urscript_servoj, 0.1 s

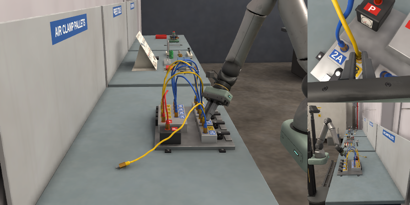R joints 14 19 -17 140 83 43 -144, 429 -72 95, 49 42 -77, 64 -77 -1, 10. Torso joints 486. Base. Camera 587 1189 552, 3 -95 -30, -100 -3 -2
servoj([0.2486, 0.3300, -0.3051, 2.4354, 1.4532, 0.7518, -2.5198])
rq_move(231)
set_torso([0.486])
set_base([0.000, 0.000, 0.0000])

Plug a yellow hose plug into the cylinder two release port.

servoj([0.2504, 0.3561, -0.3008, 2.4350, 1.4794, 0.7496, -2.5495])
rq_move(255)
set_base([0.000, 0.000, 0.0001])
